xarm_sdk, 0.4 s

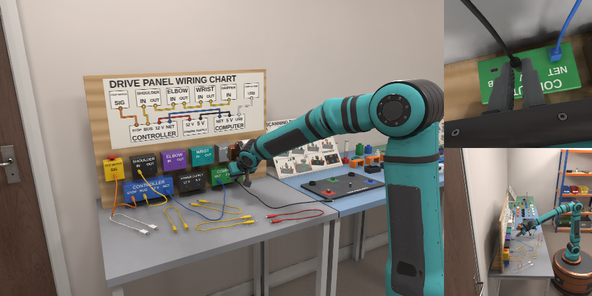R 766 258 77, 73 13 -67, -18 98 0, 11. Camera -416 562 517, 95 -20 -24, -22 -98 -4
arm.set_servo_cartesian([766.5, 257.8, 76.8, -179.8, 48.0, -169.4])
arm.set_gripper_position(83)

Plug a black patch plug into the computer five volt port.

arm.set_servo_cartesian([799.4, 266.2, 59.6, -179.9, 48.1, -169.4])
arm.set_gripper_position(0)
